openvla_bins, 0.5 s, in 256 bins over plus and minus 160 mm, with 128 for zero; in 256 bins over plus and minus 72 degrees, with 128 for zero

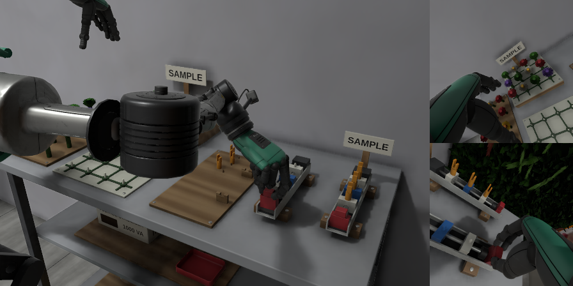R 117 99 806, 8 91 41, 81 18 -55, 17, tips 16 29 124, 25 61 126, 6 61 125, -10 43 56, -22 42 51. L -290 -260 967, 1 90 43, -46 39 -80, 96, tips 15 12 123, 21 -106 124, 4 -106 125, -13 -107 122, -28 -104 102. Base. Camera 514, -1 -90 -43

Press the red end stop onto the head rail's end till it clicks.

129 140 133 129 127 130 7 127 128 128 128 128 128 128 128 128 128 128 128 128 128 128 128 128 128 128 128 128 255 128 128 128 128 128 128 128 128 128 128 128 128 128 128 128 128 128 128
